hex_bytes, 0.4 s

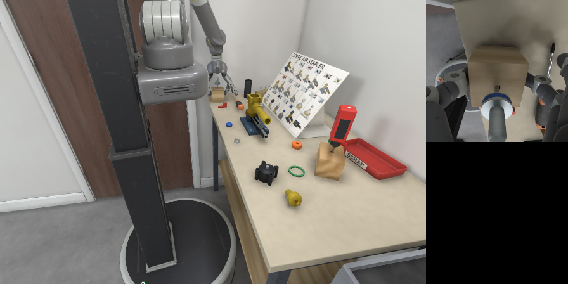R 21 425 1187, 3 100 0, 100 -3 1, 65, tips 0 -46 174, 30 95 176, 0 42 175, -30 106 171. Base. Camera 1295, -1 54 84, 100 1 0

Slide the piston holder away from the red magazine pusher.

8028007FC80080080088680076082C8008008008008D28498007D6815800800800
